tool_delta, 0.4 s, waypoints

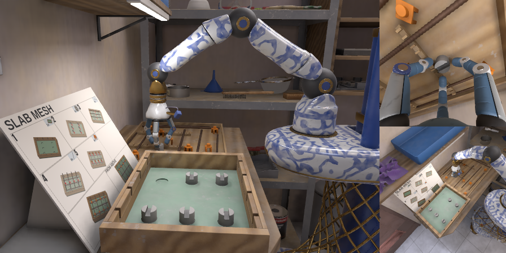R -112 345 1054, 0 100 0, -91 0 -42, 45, tips 0 -31 147, 26 15 147, -27 15 147. Base. Camera 390, 0 26 97, 100 -1 0

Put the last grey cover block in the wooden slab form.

R499499508500500500499t500500500i500500500m500500500
